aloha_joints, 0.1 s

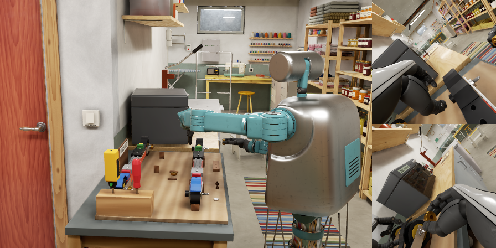R joints 14 37 -39 123 -40 -53 169, 529 -180 985, 81 58 0, 57 -80 -17, 20, tips 15 28 124, 24 61 125, 6 64 125. L joints 95 6 -99 51 113 -26 -22, 668 -69 996, 19 -28 -94, -55 76 -34, 22, tips 15 -21 124, 16 -73 126, 6 -43 74. Torso joints 304. Base. Camera -526 1469 1495, 61 -76 -21, -78 -63 1
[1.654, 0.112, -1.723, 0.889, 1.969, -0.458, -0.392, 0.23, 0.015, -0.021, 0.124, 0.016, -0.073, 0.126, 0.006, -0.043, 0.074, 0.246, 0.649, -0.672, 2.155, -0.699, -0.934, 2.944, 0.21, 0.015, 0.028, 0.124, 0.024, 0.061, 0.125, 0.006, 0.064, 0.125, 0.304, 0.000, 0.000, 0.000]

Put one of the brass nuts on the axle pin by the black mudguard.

[1.620, 0.076, -1.704, 0.833, 1.966, -0.453, -0.433, 0.23, 0.015, -0.021, 0.124, 0.016, -0.072, 0.126, 0.006, -0.043, 0.075, 0.246, 0.649, -0.672, 2.156, -0.700, -0.933, 2.944, 0.05, 0.017, 0.041, 0.121, 0.023, 0.054, 0.124, 0.006, 0.059, 0.123, 0.304, 0.000, 0.000, 0.000]
